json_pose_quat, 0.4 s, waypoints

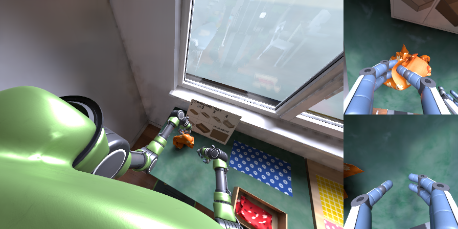R 409 -82 72, -1 -4 -100, -34 -94 4, 33, tips 0 -26 146, 12 25 147, -12 24 147. L 510 123 136, 0 0 -100, 12 -99 0, 0, tips 0 -1 142, 12 -13 146, -12 -16 144. Base. Camera 97 32 1010, 50 25 -83, 45 -89 0
{"right": {"position": [0.409, -0.082, 0.072], "rotation": [0.019, 0.984, -0.175, -0.004], "gripper": 0.033, "thumb": [0.000, -0.026, 0.146], "index": [0.012, 0.025, 0.147], "middle": [-0.012, 0.024, 0.147]}, "left": {"position": [0.510, 0.123, 0.136], "rotation": [0.001, -0.998, -0.059, -0.001], "gripper": 0.000, "thumb": [0.000, -0.001, 0.142], "index": [0.012, -0.013, 0.146], "middle": [-0.012, -0.016, 0.144]}, "base": [0.000, 0.000, 0.000]}

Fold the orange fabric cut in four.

{"right": {"position": [0.410, -0.082, 0.072], "gripper": 0.034, "middle": [-0.012, 0.024, 0.146]}, "left": {"position": [0.511, 0.124, 0.137], "thumb": [0.000, -0.023, 0.127], "index": [0.012, 0.009, 0.136], "middle": [-0.012, -0.001, 0.138]}}
